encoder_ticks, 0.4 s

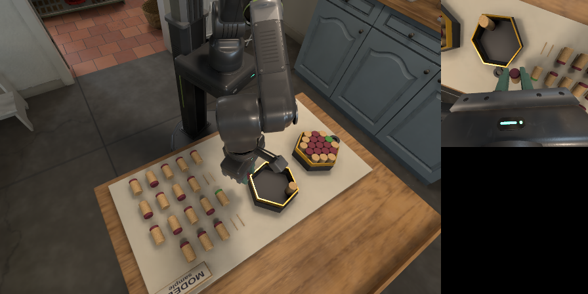R joints 45 46 66 13 67 125, 465 -430 108, 16 14 -98, 9 -99 -12, 22. Torso joints 472. Base. Camera 565 -695 632, -32 45 -83, 77 63 4
2561,2575,2801,2198,2809,3473,22,472,0,0,2048

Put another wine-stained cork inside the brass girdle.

2578,2546,2826,2361,2752,3290,0,472,0,0,2048
